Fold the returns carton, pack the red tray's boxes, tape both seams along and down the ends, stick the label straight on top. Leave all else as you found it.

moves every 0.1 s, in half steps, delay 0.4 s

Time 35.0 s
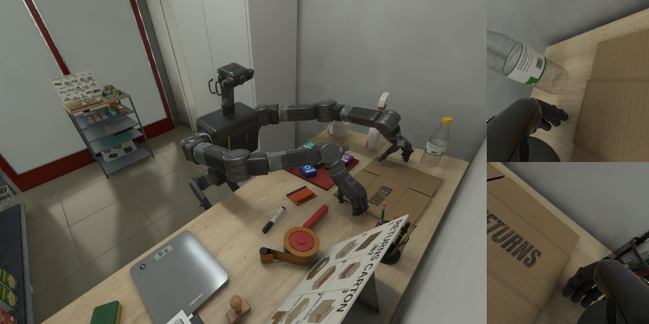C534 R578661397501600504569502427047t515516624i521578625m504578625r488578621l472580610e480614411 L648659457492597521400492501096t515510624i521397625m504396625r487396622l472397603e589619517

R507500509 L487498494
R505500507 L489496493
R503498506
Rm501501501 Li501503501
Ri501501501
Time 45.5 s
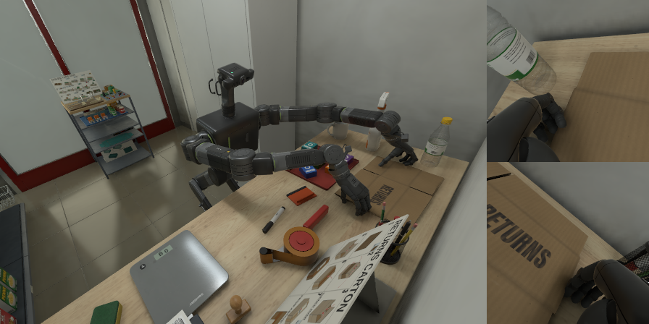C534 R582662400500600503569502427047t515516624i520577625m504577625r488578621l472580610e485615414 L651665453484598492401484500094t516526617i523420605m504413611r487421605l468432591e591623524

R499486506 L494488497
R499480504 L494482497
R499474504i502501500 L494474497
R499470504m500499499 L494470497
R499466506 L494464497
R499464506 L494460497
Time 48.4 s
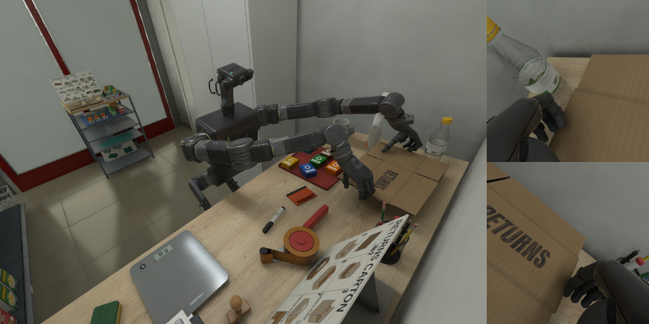C534 R581643400500600504569502428047t515516624i521578625m505577625r488578621l472580610e484606417 L650646453484598492401484500096t516526617i523420605m504412612r487421605l468432591e588614520

B495493502
Ri501500499 B495493502
B495492502
B495492501
B494491502
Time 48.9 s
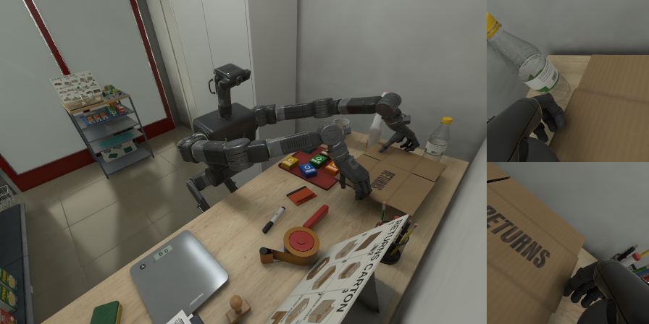C534 R578644400500600504569502428047t515516624i521578626m505577625r488578621l472580610e481606417 L646646454484598492401484499096t516526617i523420605m504412612r487421605l468432591e584614520

B494491502
B494491502
B494491502
B493490502
Ri501501501 B493490502
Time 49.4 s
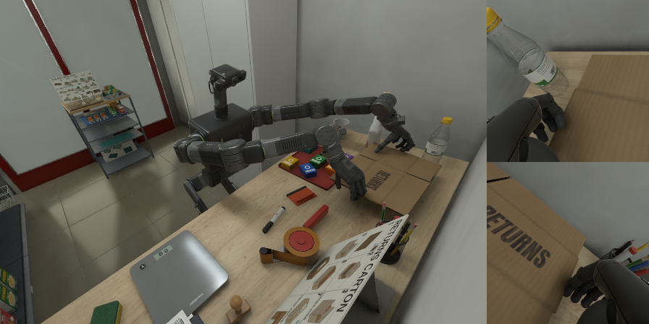C534 R574644400500600504570502428047t515516624i521577625m505577625r488578621l472580610e477606417 L642646454484598492401484499096t516526617i523420605m504412612r487421605l468432591e579614520

B493490502
B494490502
B494491502
B494491502
B494491502
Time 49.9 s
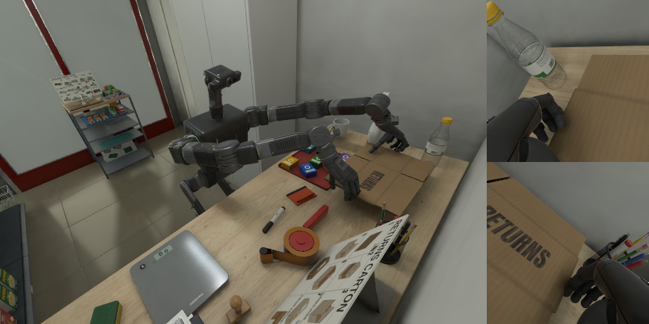C534 R568643400500600504570502429047t515516624i521578626m505577625r488578621l472580610e471606416 L636646455484598492401484498096t516526617i523420605m504412612r487421605l468432591e573614521

B494491502
B494492502
B495492502
Ri502500499 B495493501
B495493501
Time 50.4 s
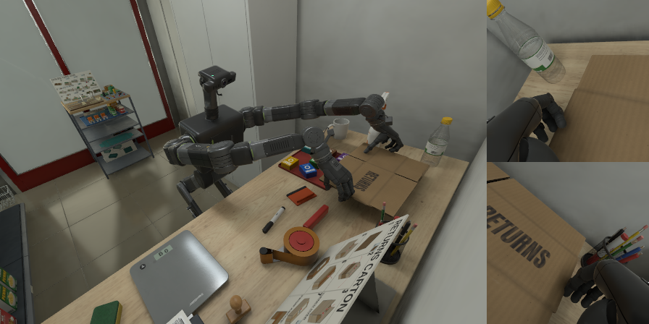C534 R564644400500600504571502429047t515516624i521578626m505577625r488578621l472580610e467606416 L632646456484598491401484497096t516526617i523420605m504412612r487421605l468432591e568614521

B496494501
Ri502501500 B497494502
B497495501
B497495501
Ri501502501 B497496501
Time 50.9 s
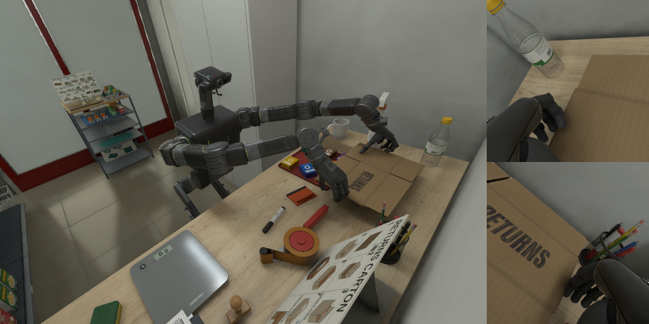C534 R560643400500600504571502430047t515516624i521577625m505577625r488578621l472580610e463606415 L627646456484598491401484497096t516526617i523420605m504412612r487421605l468432591e563614521

hold
B498498500
hold
Ri501500500
hold
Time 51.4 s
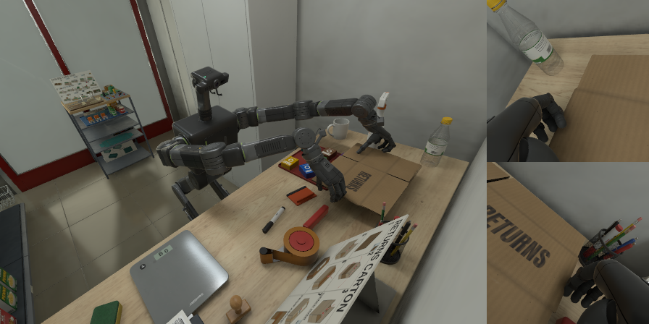C534 R558643400500600504571502430047t515516624i521578626m505577625r488578621l472580610e461606415 L625646456484598491401484496096t516526617i523420605m504412612r487421605l468432591e561614521

B500499501
B499498501
B498497501
B497496500
B497495501
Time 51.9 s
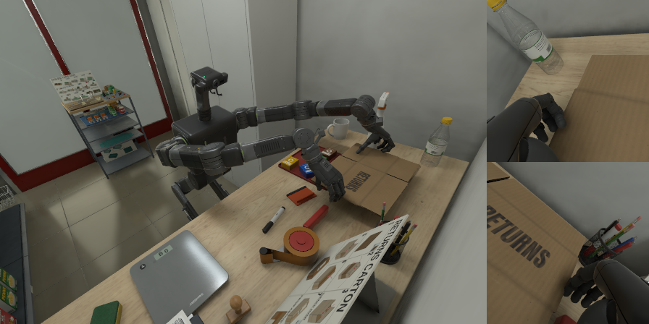C534 R557644400500600504571502430047t515516624i521578626m505577625r488578621l472580610e460606415 L625646456484598491401484496096t516526617i523420605m504412612r487421605l468432591e560614521

B496495501
B496494501
B495493501
B495493502
B495492502
